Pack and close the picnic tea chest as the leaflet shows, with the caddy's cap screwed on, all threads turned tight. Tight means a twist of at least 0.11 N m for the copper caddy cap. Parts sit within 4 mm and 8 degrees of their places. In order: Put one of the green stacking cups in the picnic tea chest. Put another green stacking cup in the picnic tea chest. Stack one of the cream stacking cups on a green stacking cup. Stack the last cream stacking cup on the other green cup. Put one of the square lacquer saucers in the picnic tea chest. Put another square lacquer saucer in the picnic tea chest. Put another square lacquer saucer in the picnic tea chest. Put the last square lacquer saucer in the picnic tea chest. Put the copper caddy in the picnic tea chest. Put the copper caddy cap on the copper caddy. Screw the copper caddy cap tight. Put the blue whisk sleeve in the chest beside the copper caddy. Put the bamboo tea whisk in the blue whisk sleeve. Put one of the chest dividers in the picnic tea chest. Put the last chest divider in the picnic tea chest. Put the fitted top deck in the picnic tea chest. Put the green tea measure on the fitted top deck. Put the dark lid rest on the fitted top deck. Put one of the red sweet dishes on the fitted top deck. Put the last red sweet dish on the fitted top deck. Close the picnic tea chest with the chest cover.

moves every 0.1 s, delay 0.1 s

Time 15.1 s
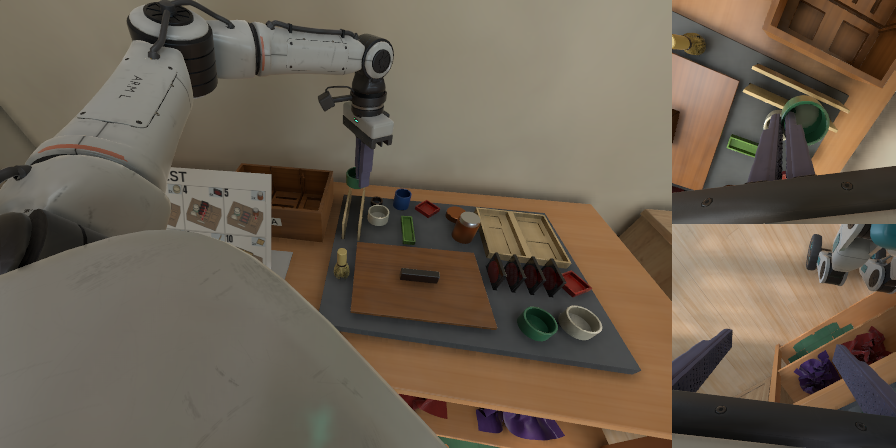C544 R589564191500600500435500576128e584526122 L511600383501600500458500591006e448524345 E549544

L448500516500499500500
L448500516501498501500
L448500516
L448500515500499501500
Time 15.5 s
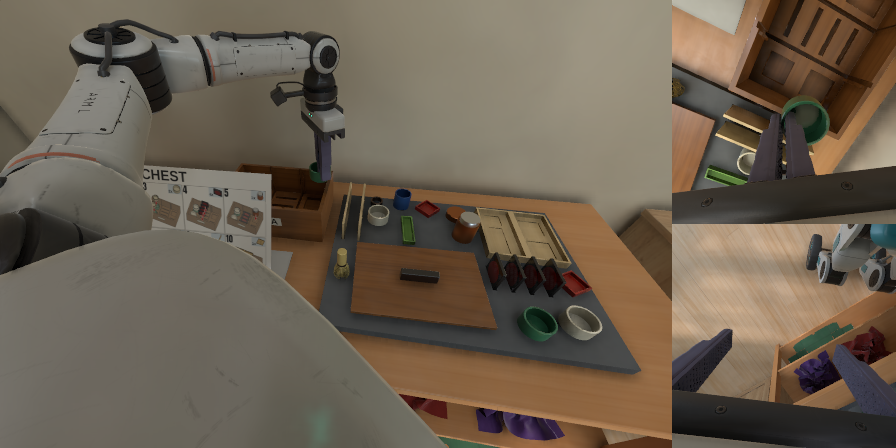C544 R589564191500600500435500576128e584526122 L488600390501600501456500590006e431529343 E549544

L448500515500498500500
L447500516
L447501516500499501500
L449502515500498501500
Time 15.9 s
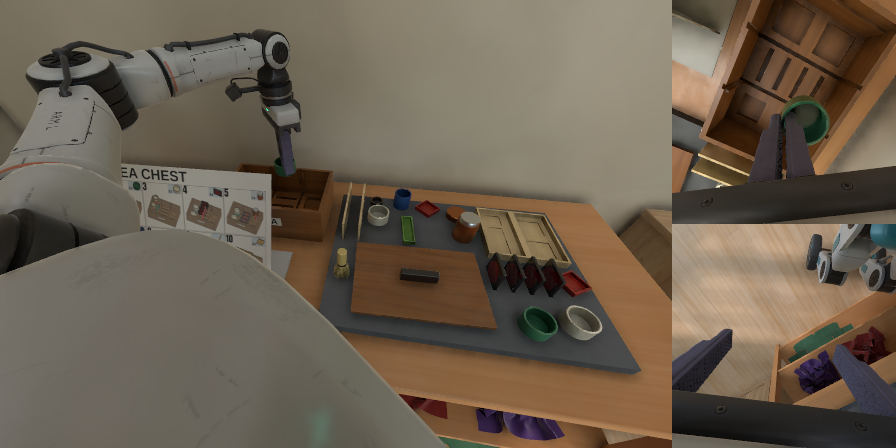C544 R589564191500600500435500576128e584526122 L464600397501600500454500589006e419534338 E549544

L452504514
L458505513500499501500
L468507510500499501500
L478508506
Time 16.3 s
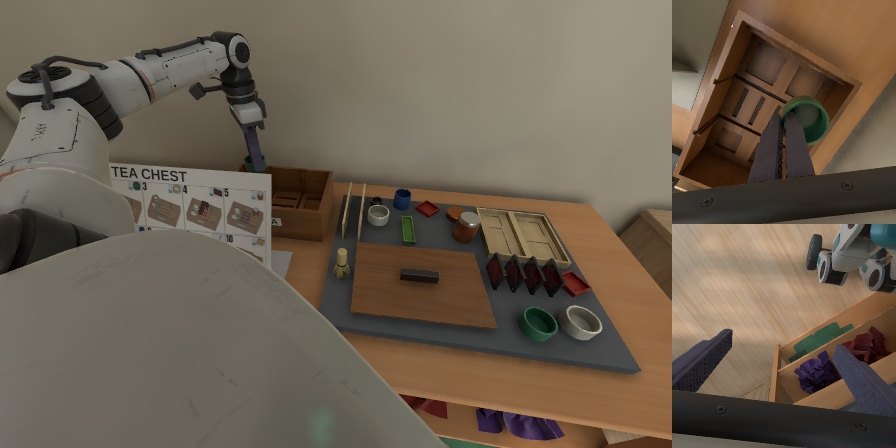C544 R589564191500600500435500576128e584526122 L445602403501600500452500588006e413537335 E549544

L489506503
L497502501
hold
hold
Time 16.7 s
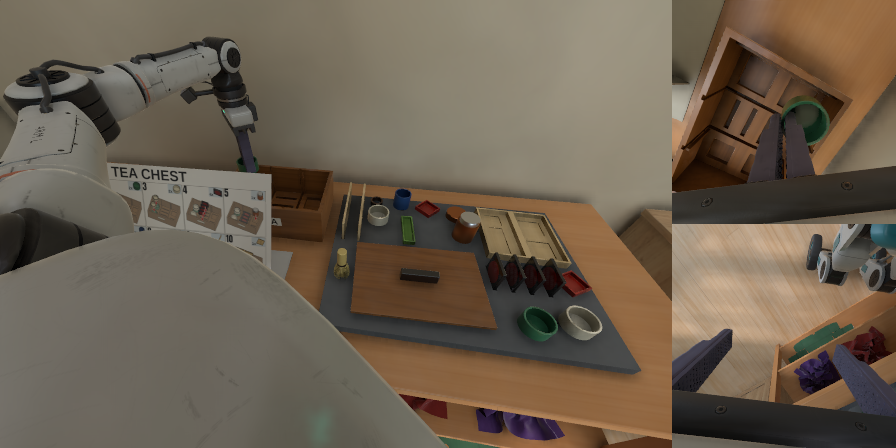C544 R589564191500600500435500576128e584526122 L440604404500600500452500588006e412538335 E549544

hold
L501508501
L501518501500499500500
L501527501
L500532501
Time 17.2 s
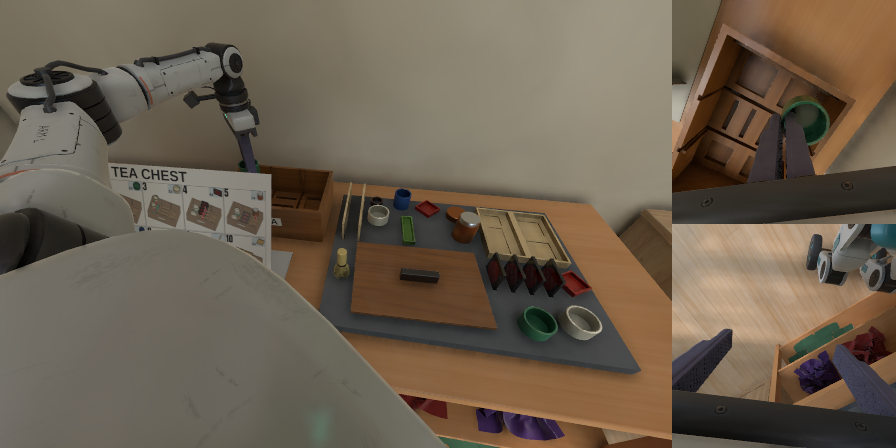C544 R589564191500600500435500576128e584526122 L440608405500600500452500587006e412539335 E549544

L500534501
L500533500
L500527500
L500520500
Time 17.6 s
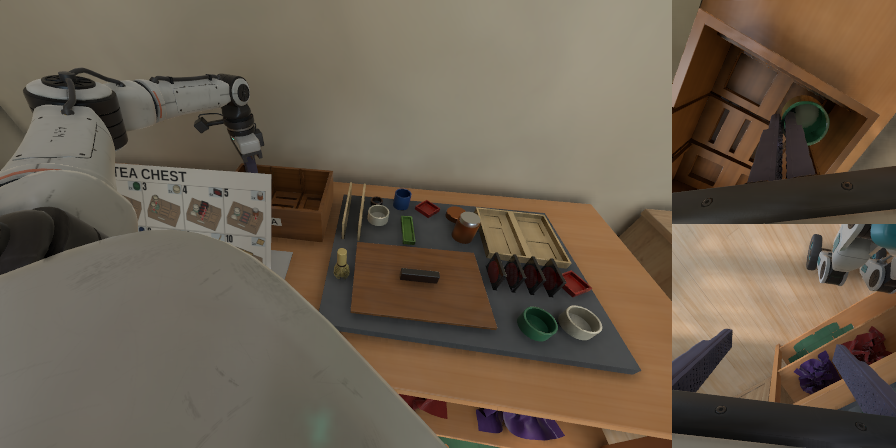C544 R589564191500600500435500576128e584526122 L441623405500600500451500587006e414540336 E549544

L500513500
L500508500
L500506500
L500505500
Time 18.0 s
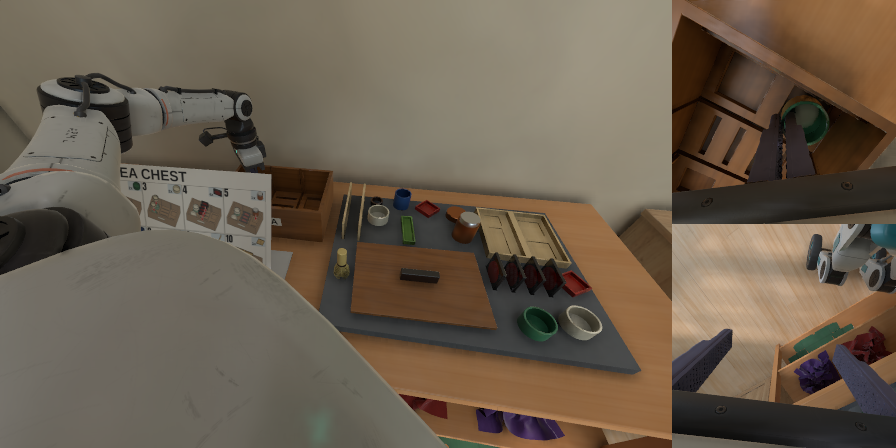C544 R589564191500600500435500576128e584526122 L441629405500600500451500587006e416541337 E549544

L500503500
hold
hold
L500500500500500500510
L500500500500500500508
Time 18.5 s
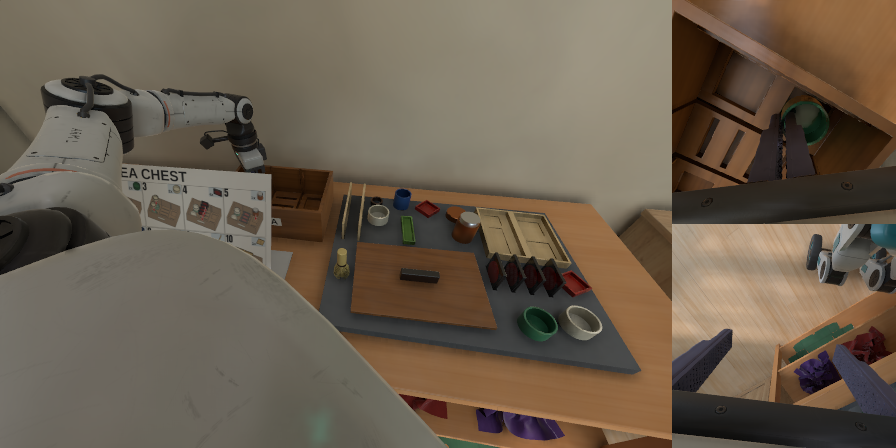C544 R589564191500600500435500576128e584526122 L441631405500600500451500587006e416541337 E549544

hold
hold
hold
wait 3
L500489500
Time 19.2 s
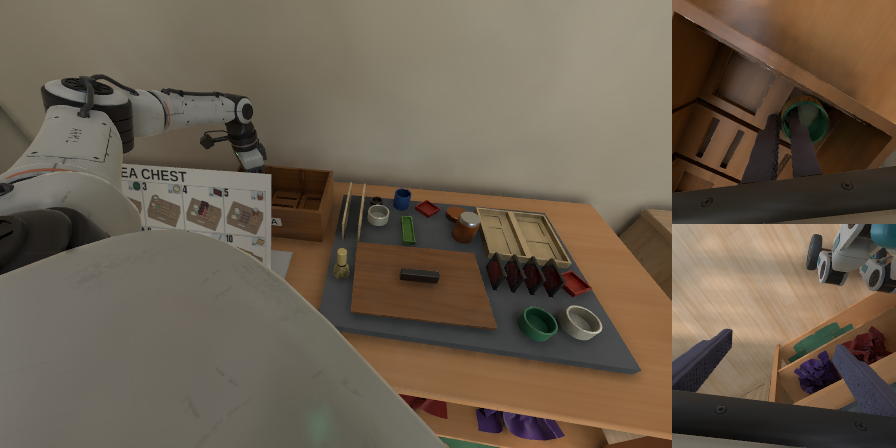C544 R589564191500600500435500576128e584526122 L441631405500600500451500587014e416541337 E549544

L500477500
L500466500
L502459499
L507457496500501500500
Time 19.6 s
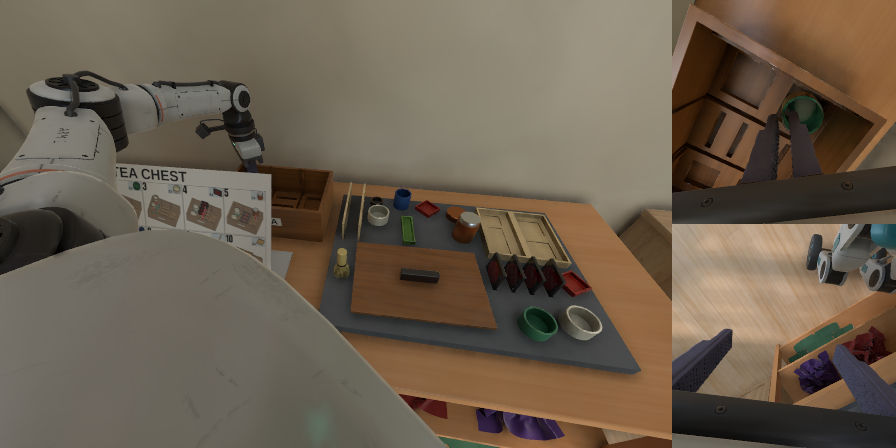C544 R589564191500600500435500576128e584526122 L441622405500600500451500587014e414540336 E549544

L515461491500502500508
L528473483499503500500
L540486476499504500500
L545494473500504500500
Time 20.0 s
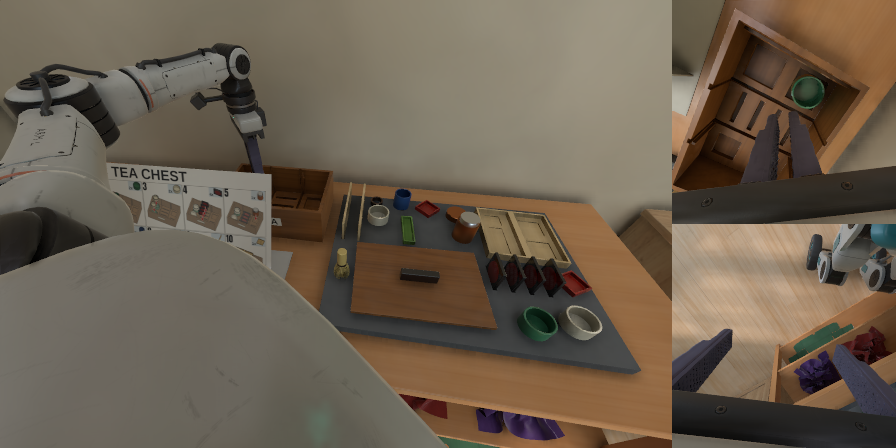C544 R589564191500600500435500576128e584526122 L448606401501600500454500589016e411539334 E549544

L545498472500504500500
L546499472499505500500
L546500473499505499500e514492507
L546500473499505499500e515490508
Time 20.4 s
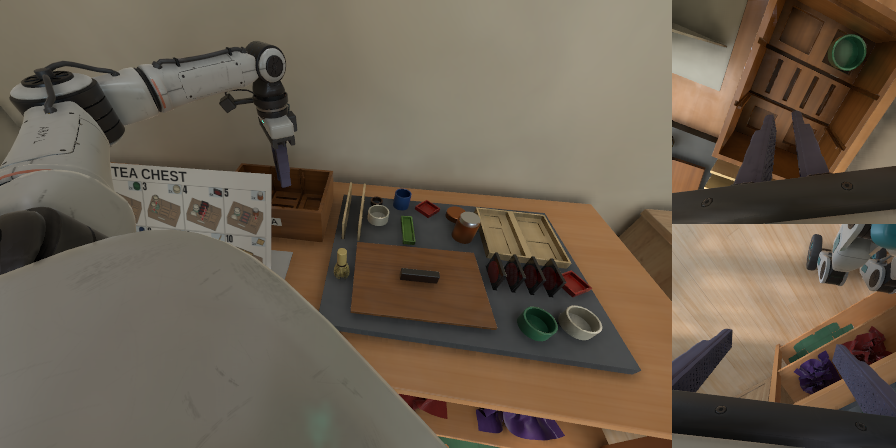C544 R589564191500600500435500576128e584526122 L468604389500600501460499592022e414538336 E549544

L546500473499504499500e518491509
L545500472499504500500e522491510
L545500472500505500500
L546500473500505499500
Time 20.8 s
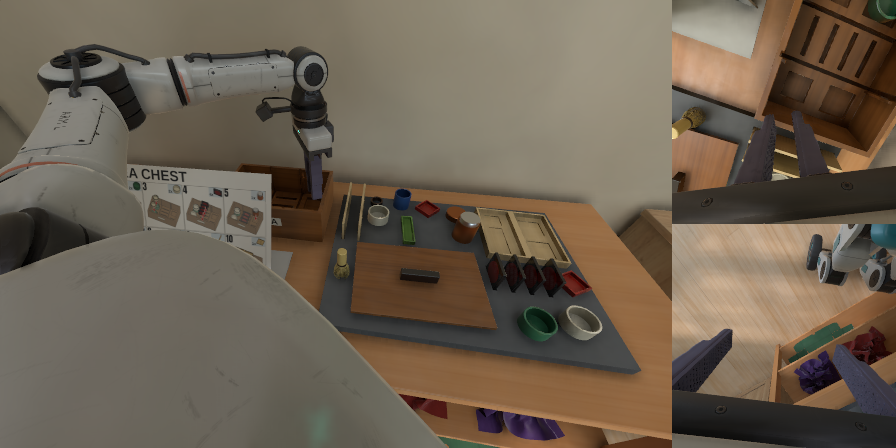C544 R589564191500600500435500576128e584526122 L488604377500600500466500594022e422534340 E549544

L546500473499504499500
L546500473499504499500
L545500473500505500500e534490507
L545500473500505500500e539490506
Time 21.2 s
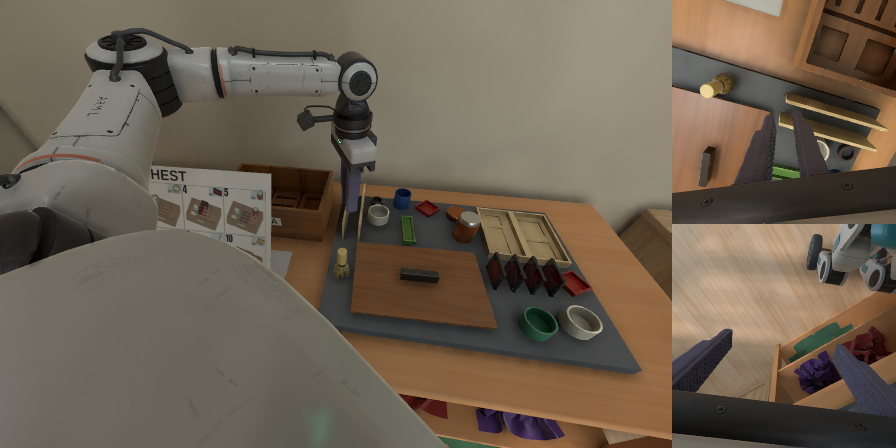C544 R589564191500600500435500576128e584526122 L508604364500600500473500596022e435530344 E549544

L545499473500505499500e541492504
L545500473500504499500e539492501
L545500473500504499500
L546499473500505500500
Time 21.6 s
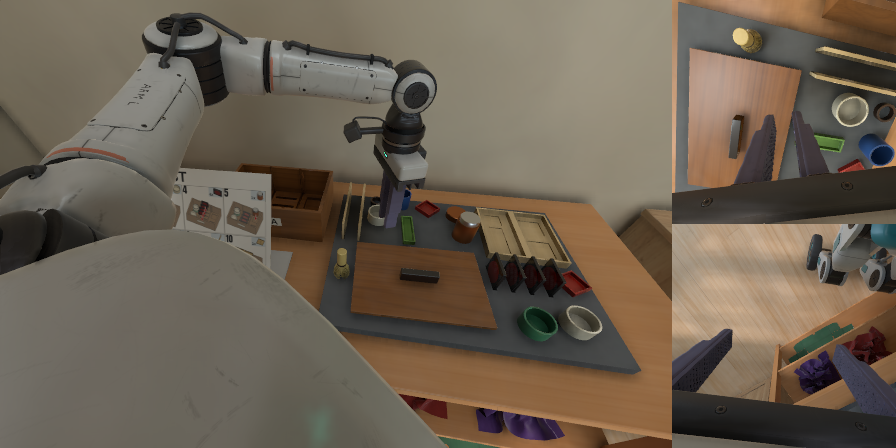C544 R589564191500600500435500576128e584526122 L528604352500600501480499598022e453526346 E549544

L546500473499505500500
L545500473500504499500
L545500473500504499500e543498488
L546499473500505499500e545497484
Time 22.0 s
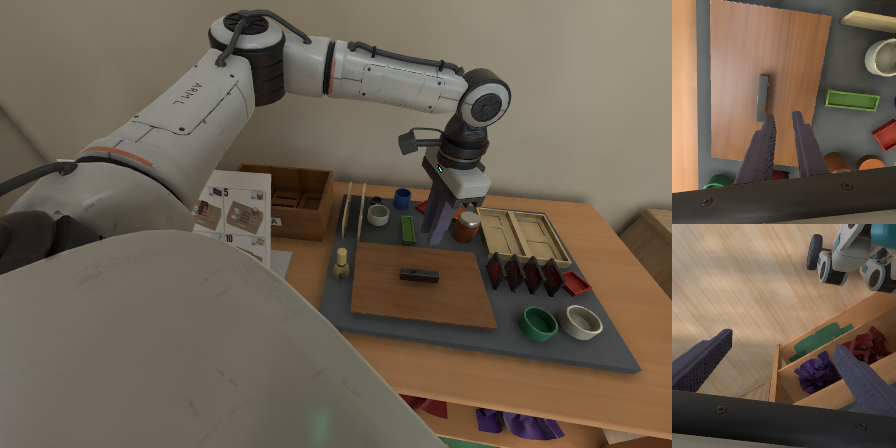C544 R589564191500600500435500576128e584526122 L548604340500600500486500599022e473526343 E549544

L545500473500505499500
L545501473500505499500
L545501474500504499500
L545505474500504500500
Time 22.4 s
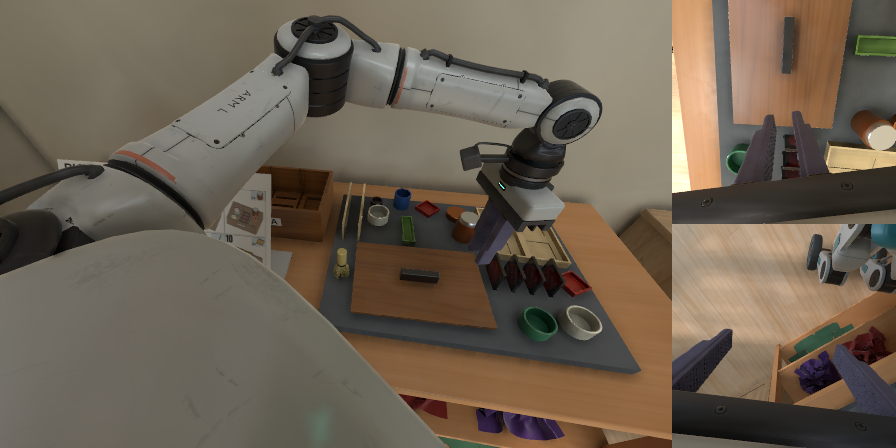C544 R589564191500600500435500576128e584526122 L568604328500600500494500600022e494527335 E549544

L543510474500505500500e543510466
L539515477501504499500
L533519482501503499500
L522521488500502499500
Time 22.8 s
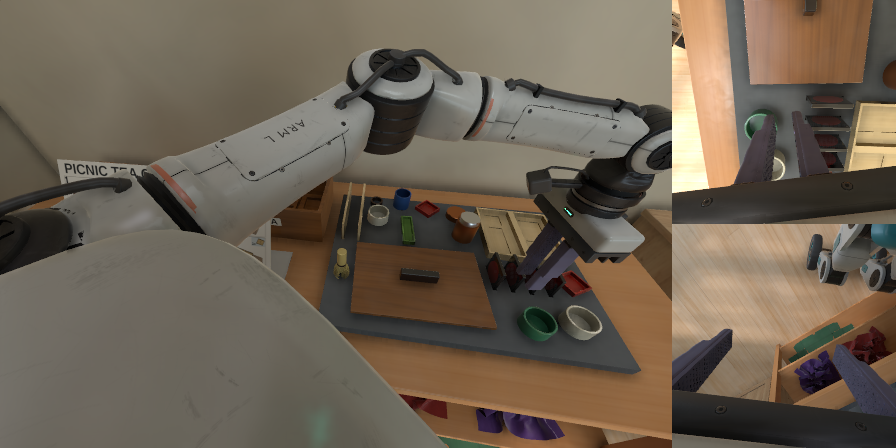C544 R589564191500600500435500576128e584526122 L586608317499600500500500600022e512532320 E549544

L512520494
L505512499
L501504500
hold
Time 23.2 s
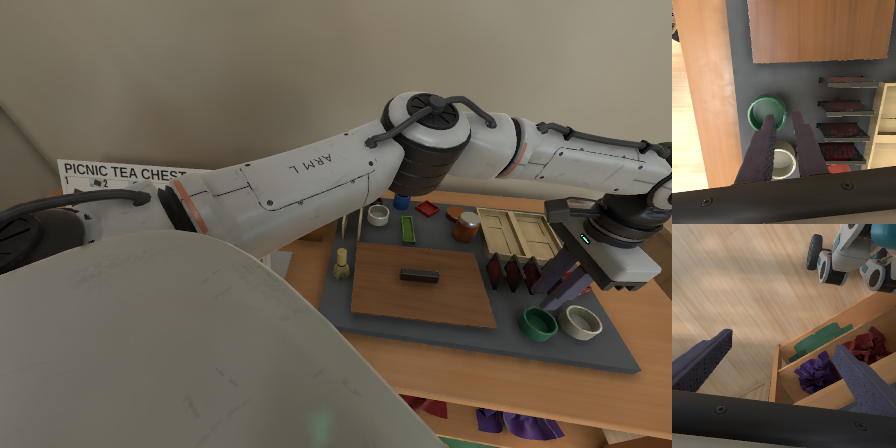C544 R589564191500600500435500576128e584526122 L593616313500600500502500600022e519538313 E549544

hold
L500508501
L500516500
L500520500501501500500
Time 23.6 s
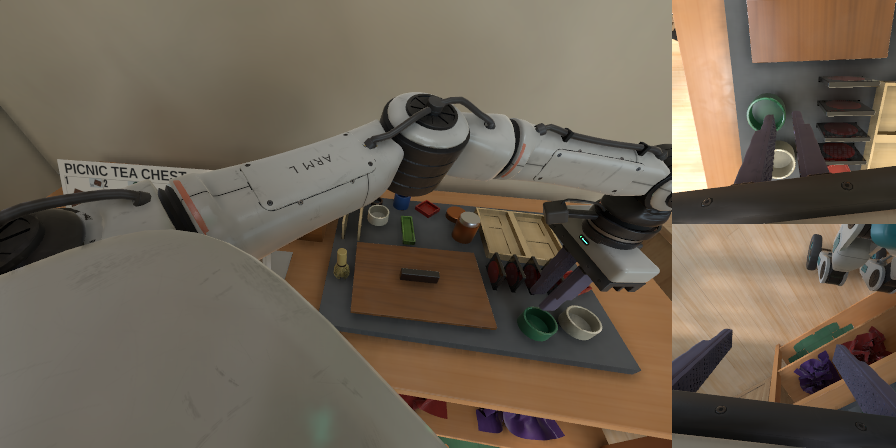C544 R589564191500600500435500576128e584526122 L593617313500600500502500600022e518539313 E549544

L500521500
L501518499
L500513499
L500506501
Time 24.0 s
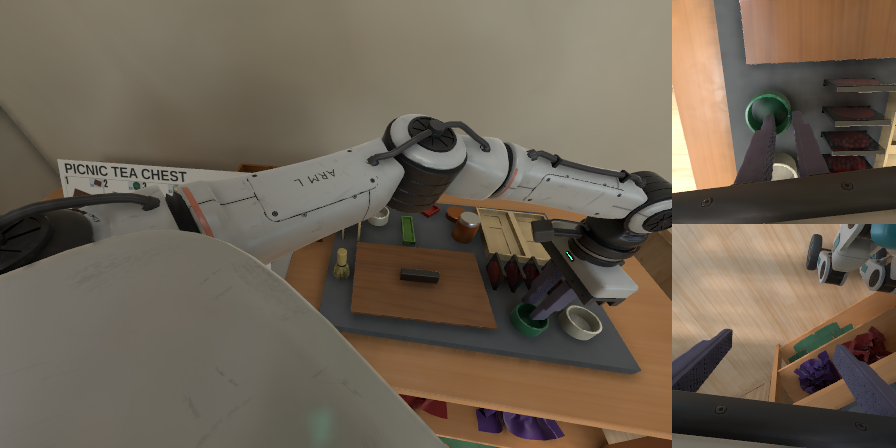C544 R589564191500600500435500576128e584526122 L593625313500600501503499600022e519544312 E549544

L500503501
L500501500
L500500499499500500478
hold
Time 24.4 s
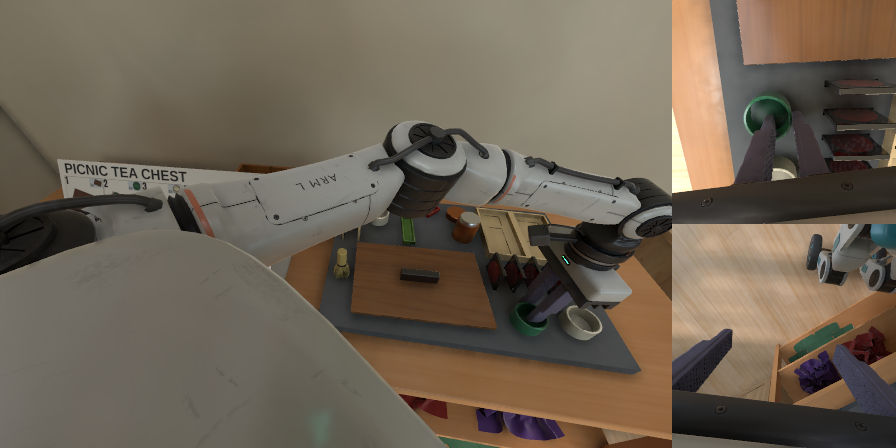C544 R589564191500600500435500576128e584526122 L593627313500600501503499600022e519545312 E549544

hold
hold
hold
hold
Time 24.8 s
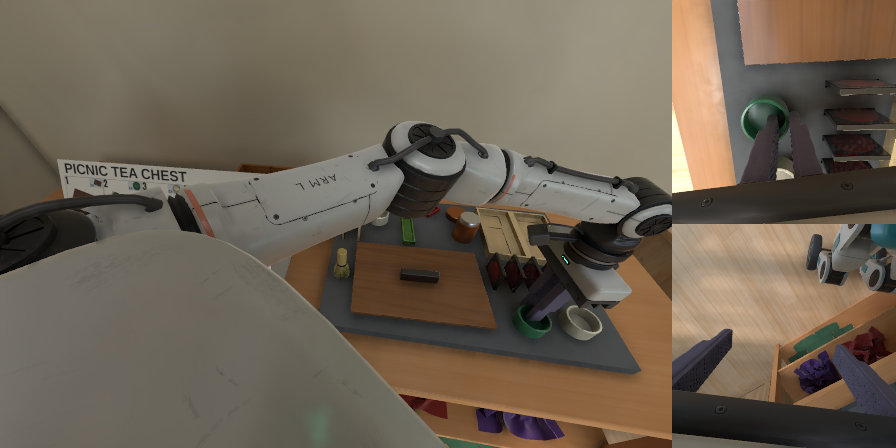C544 R589564191500600500435500576128e584526122 L593627313500600500503500600006e519545312 E549544

hold
hold
L500490500
L500478500e498484504
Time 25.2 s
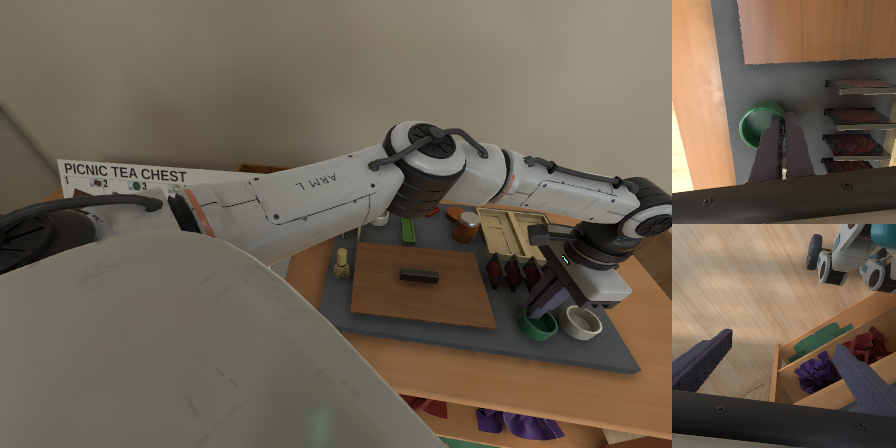C544 R589564191500600500435500576128e584526122 L593627313500600500503500600005e519545312 E549544

L500467500e496477503
L498460501500500500500
L487459509
L474464518
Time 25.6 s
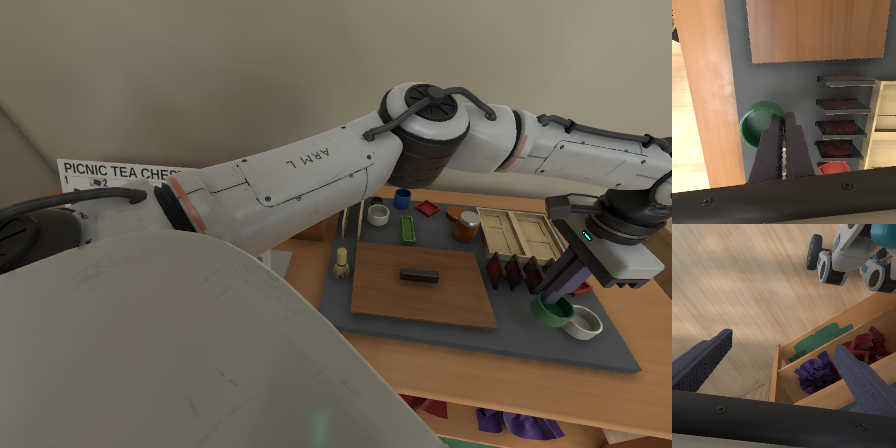C544 R589564191500600500435500576128e584526122 L592611314501600500503500600005e518536314 E549544

L464474525
L460484528e460484534
L457492529e459488531
L456496530e458494528
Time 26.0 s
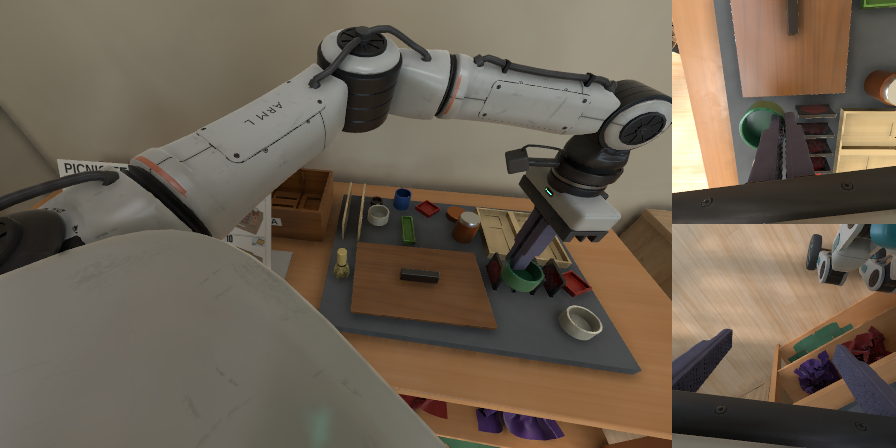C544 R589564191500600500435500576128e584526122 L576601325501600501503499600005e503527328 E549544

L456499531500501501500e458496524
L456500531e459496520
L456500531
L456500531
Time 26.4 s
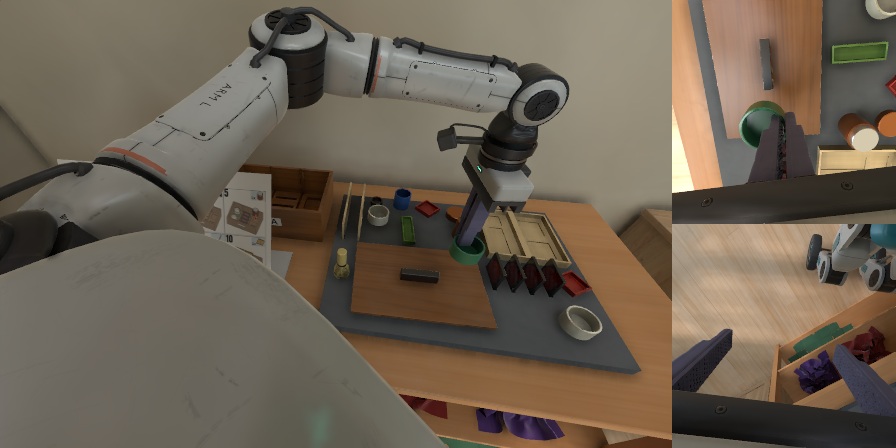C544 R589564191500600500435500576128e584526122 L557601338501600501504499600005e484525339 E549544

L456501531
L457500530500501501500
L457500530e459500505
L456500531
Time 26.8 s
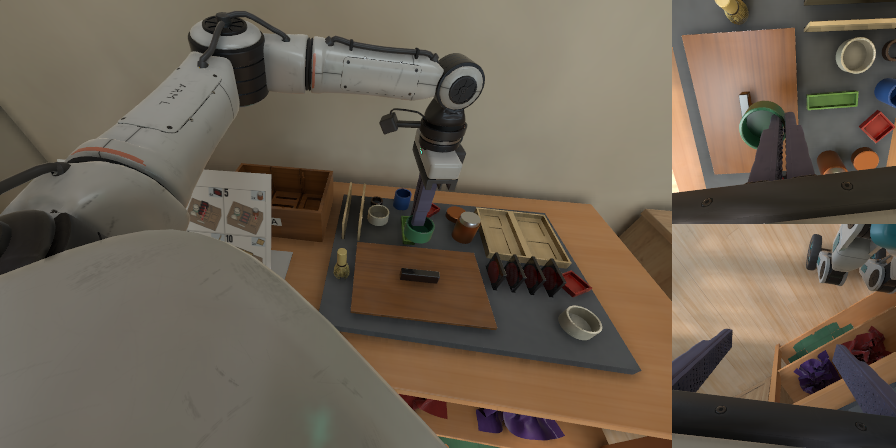C544 R589564191500600500435500576128e584526122 L538601352501600500505500600005e465527345 E549544

L456500531
L457500530
L457500530
L456500531500501500500e468503496
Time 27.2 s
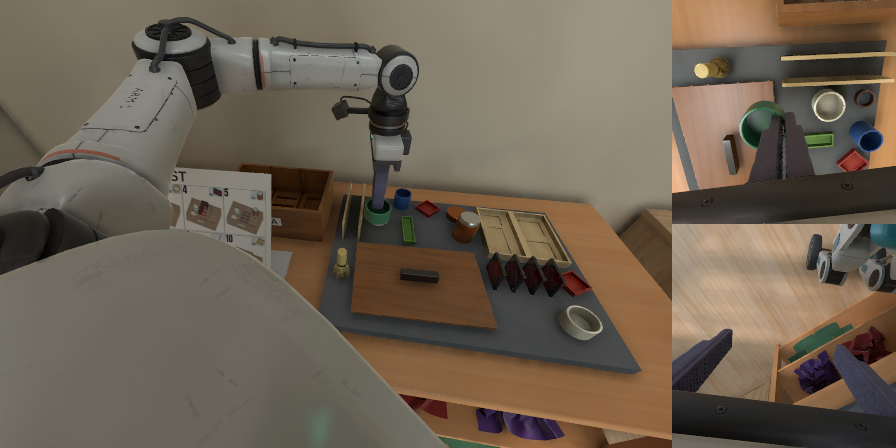C544 R589564191500600500435500576128e584526122 L518601366501600500505500600005e447528346 E549544

L456500531
L457500531
L456500531
L456500531
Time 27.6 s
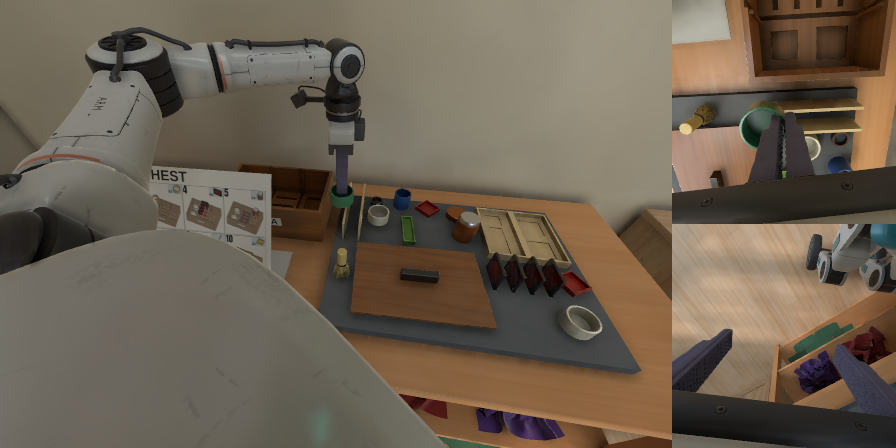C544 R589564191500600500435500576128e584526122 L499601379501600500506500600005e434531344 E549544

L456500530
L457500530501501501500
L459500529
L462500527
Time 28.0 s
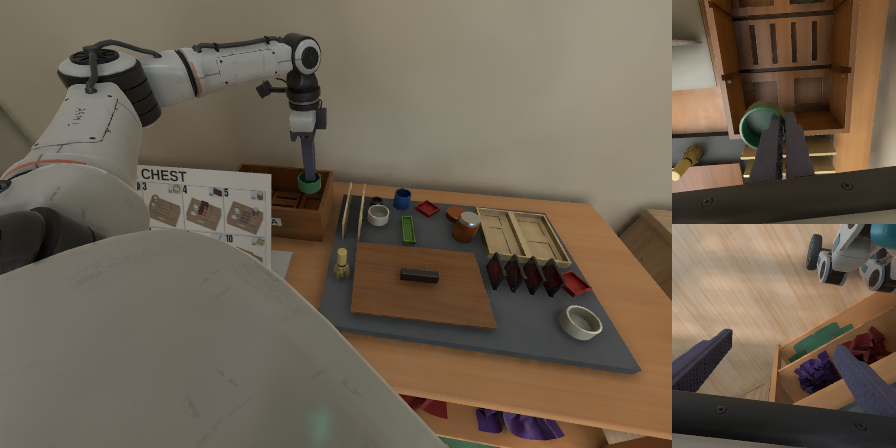C544 R589564191500600500435500576128e584526122 L480601393501600500507500600005e425534341 E549544

L468500523e496498498
L476500517
L488499509
L496500503
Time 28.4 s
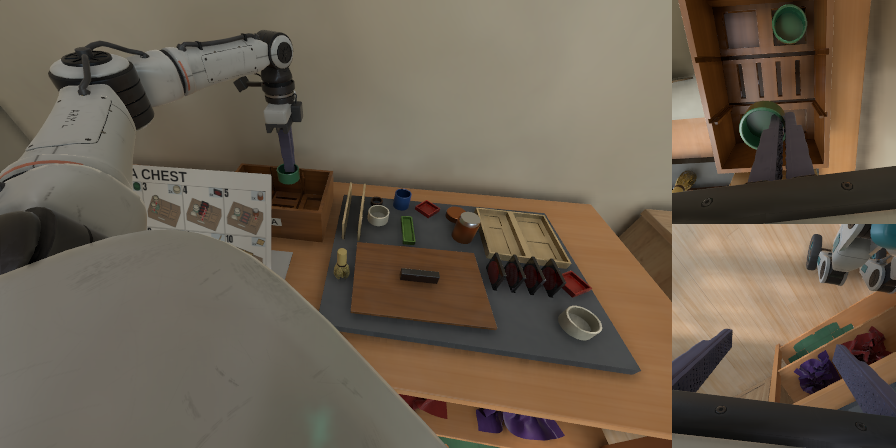C544 R589564191500600500435500576128e584526122 L467601402501600500507500600005e423534340 E549544

hold
hold
B500500501
B500500511
B500500528
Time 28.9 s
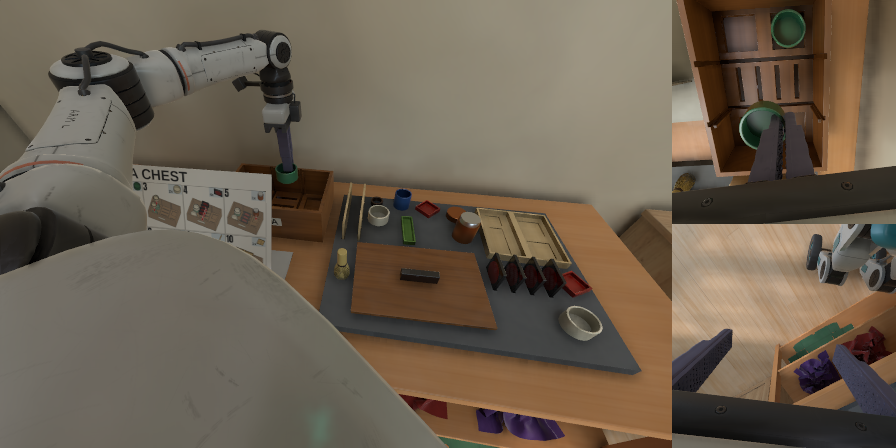C544 R589564191500600500435500576128e584526121 L467601402500600501507499600005e423534341 E549544

R500500501 L498500500 B500500544
B500500551
B500500548
R500500500 B500500535
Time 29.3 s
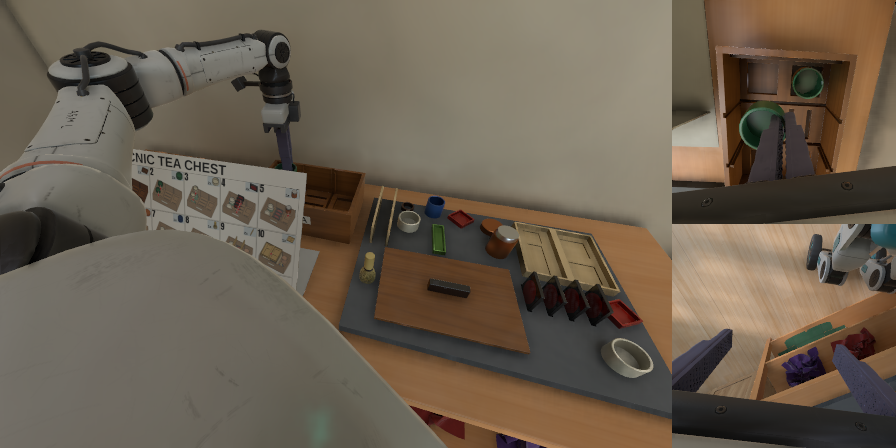C544 R589564191500600500435500576128e582526120 L466601402500600500506499600005e425534341 E549544

B500500517
R500500499 L502500500
hold
hold
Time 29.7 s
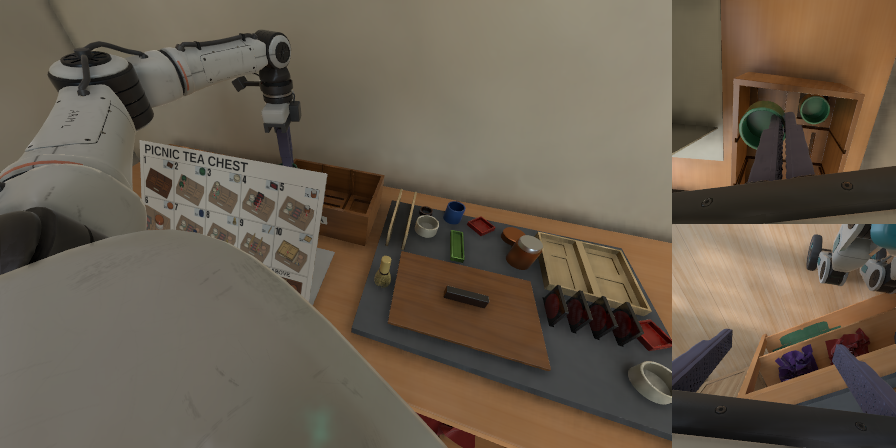C544 R589564191500600500435500576128e584526122 L467601402501600501507499600005e423534340 E549544

hold
hold
L501509500
L501520499500501499500
L501531499
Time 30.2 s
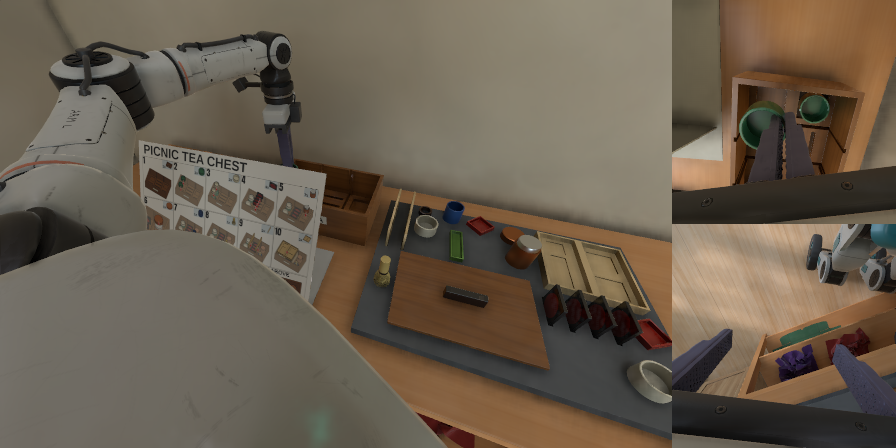C544 R589564191500600500435500576128e584526122 L467603402500600501507499600005e423535341 E549544

L501537500499500499500
L501539500
L500537500
L499530500
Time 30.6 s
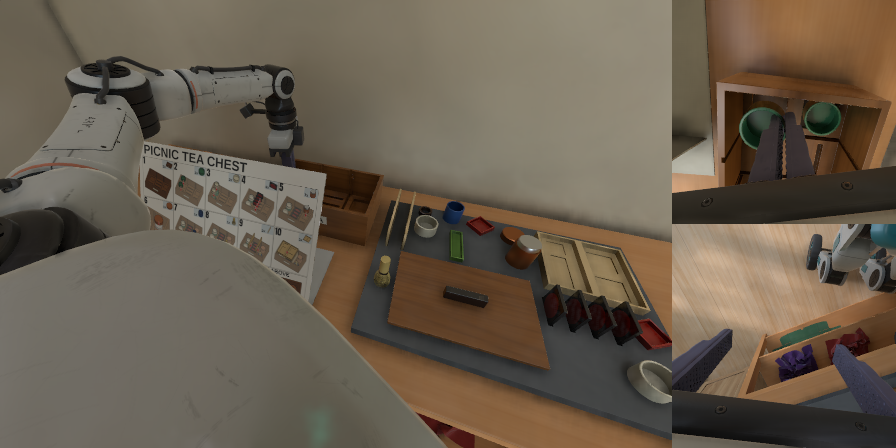C544 R589564191500600500435500576128e584526122 L467618402501600499507501600005e424538341 E549544

L500522500
L500514500
L500508500
L500506500
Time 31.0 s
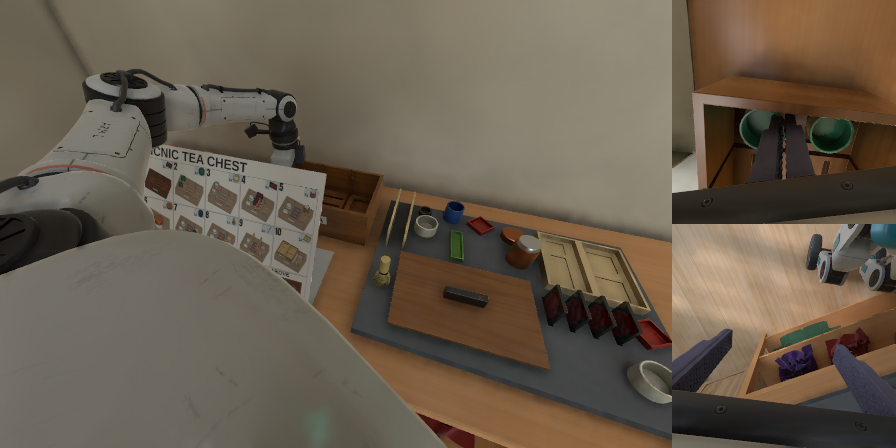C544 R589564191500600500435500576128e584526122 L467629402502600499507500600005e426541342 E549544

L500506500
hold
hold
hold
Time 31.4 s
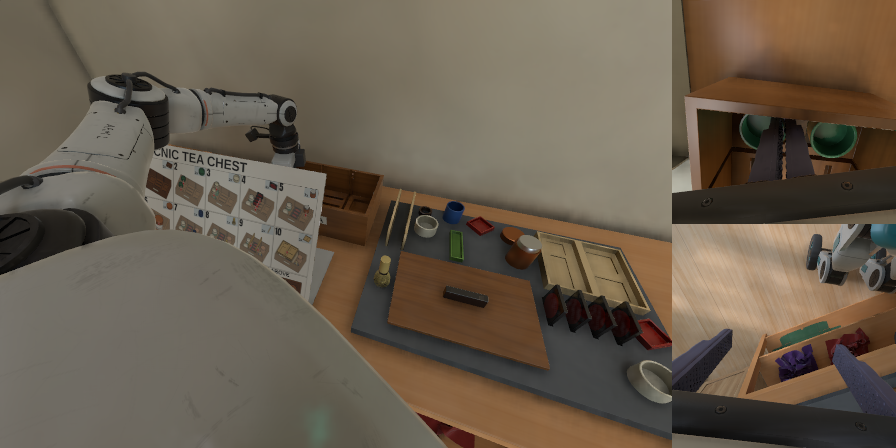C544 R589564191500600500435500576128e584526122 L467631402502600499507500600005e427542342 E549544

L500501500500500500510
L500501500501500500508
hold
L500501500500500500500
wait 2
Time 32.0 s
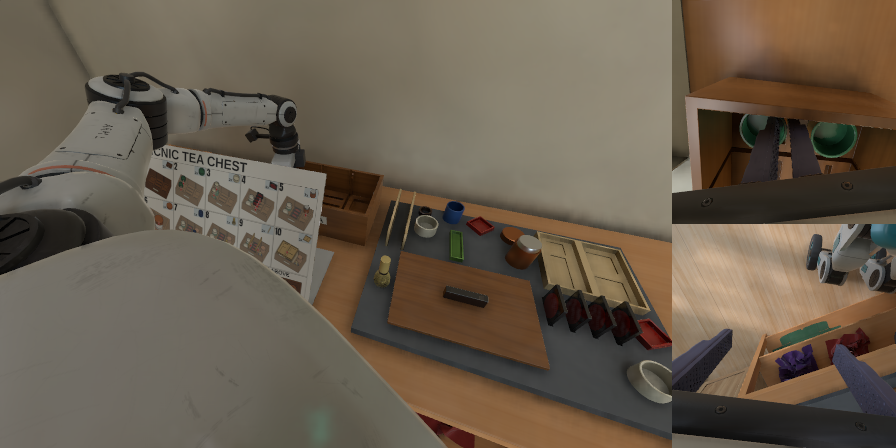C544 R589564191500600500435500576128e584526122 L467631402502600500507500600013e426542342 E549544

hold
hold
L500489500
L500477500e497492498
L500466500e495488497
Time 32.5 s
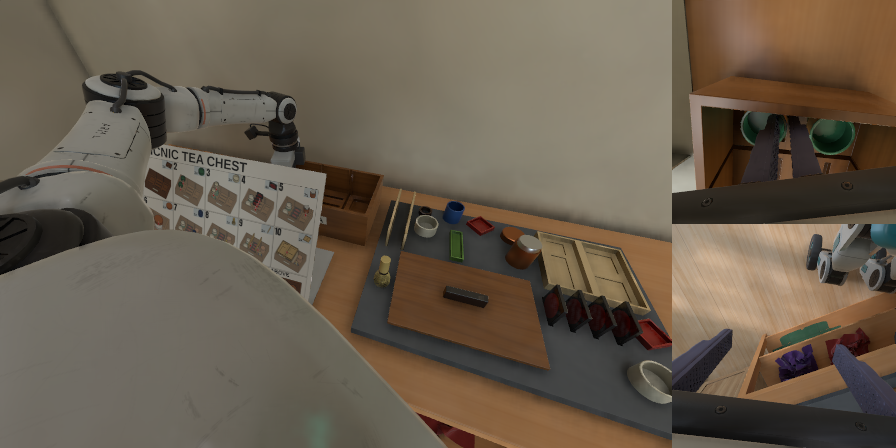C544 R589564191500600500435500576128e584526121 L467628402502600500507500600013e426541342 E549544

L501460499
L507458497
L516460494499500500508
L531473488
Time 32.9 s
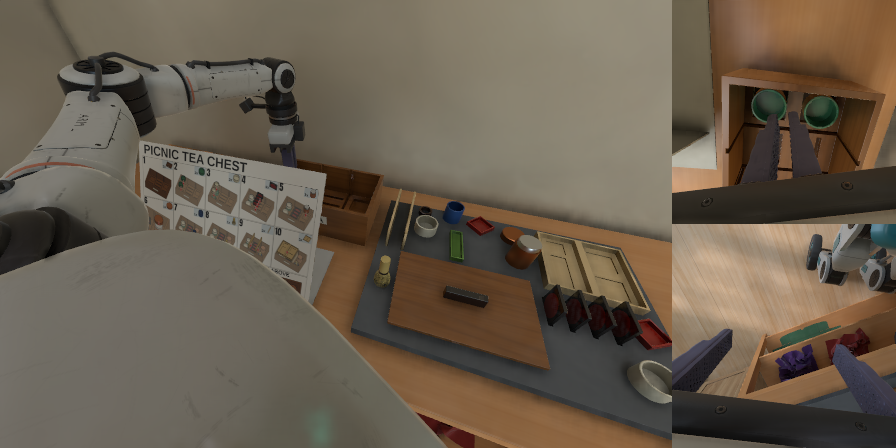C544 R589564191500600500435500576128e584526122 L470610401502600500507500600013e423537341 E549544

L543486483500500501500
L548494481
L549497481
L549499481e528491507
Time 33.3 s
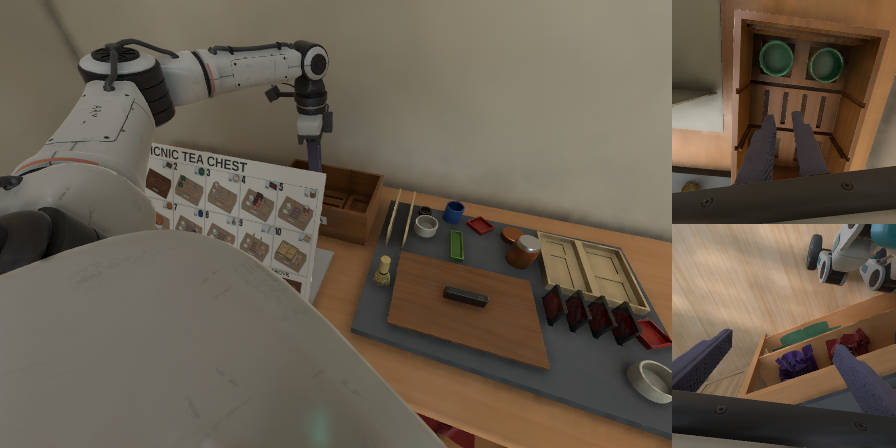C544 R589564191500600500435500576128e584526122 L488604394501600500507500600021e430534343 E549544

L549500481
L549500481
L549500481
L549500481500500500500
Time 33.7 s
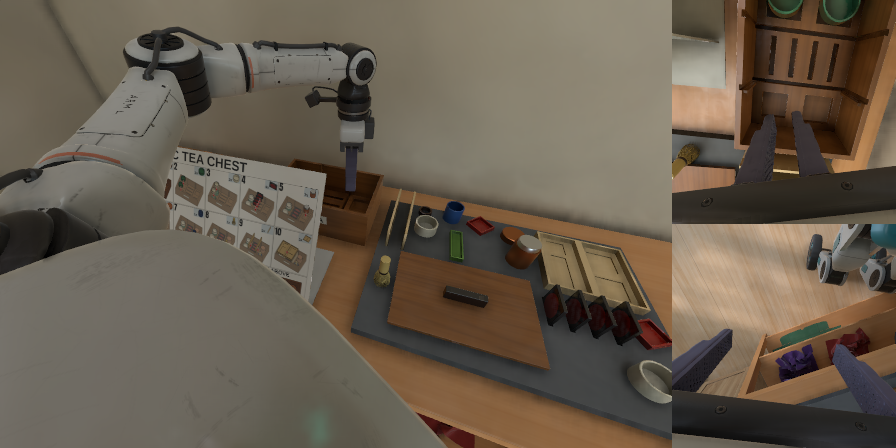C544 R589564191500600500435500576128e584526122 L510604385501600500507500600021e443531346 E549544

L549500481
L548501481e541496499
L548502482e541496496
L548505482500500500500
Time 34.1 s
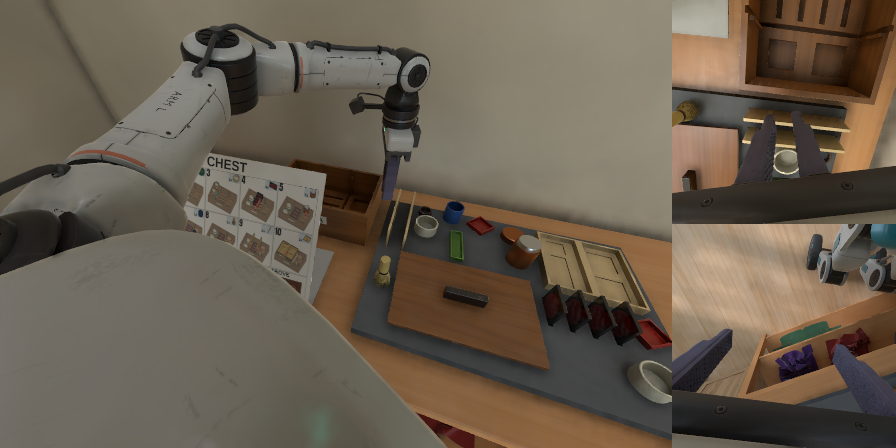C544 R589564191500600500435500576128e584526122 L531604377500600500507500600021e461530346 E549544

L547509482
L542514484
L535519487
L523521491
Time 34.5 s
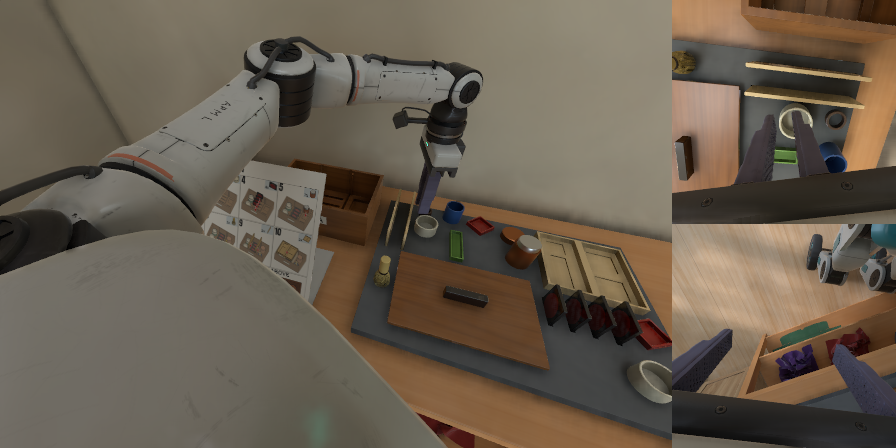C544 R589564191500600500435500576128e584526122 L551609369500600500507500600021e479532342 E549544

L513519495
L505511499
hold
hold
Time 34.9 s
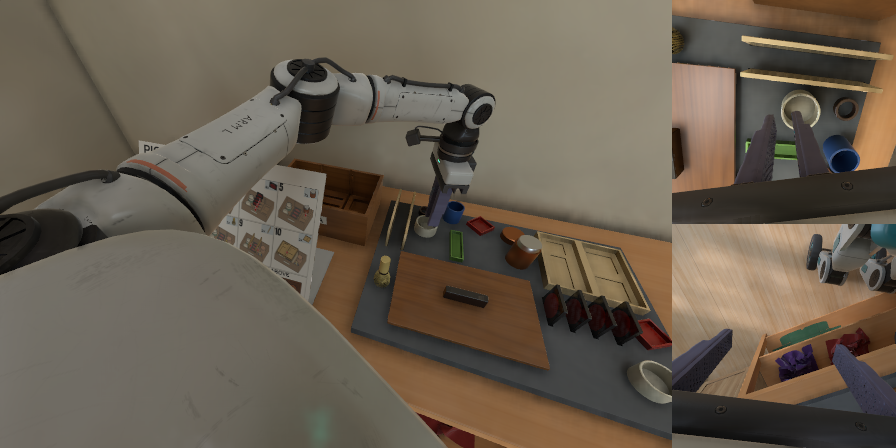C544 R589564191500600500435500576128e584526122 L556616367500600500507500600021e487537340 E549544

hold
L501508500
L502516499e503504498
L501521499
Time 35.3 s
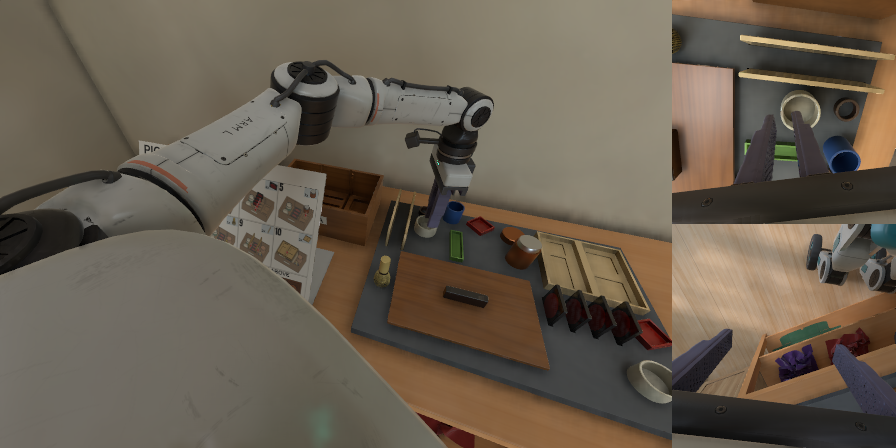C544 R589564191500600500435500576128e584526122 L556618367500600500507500600021e487537340 E549544

L500520500
L500518500
L500513500
L500507500
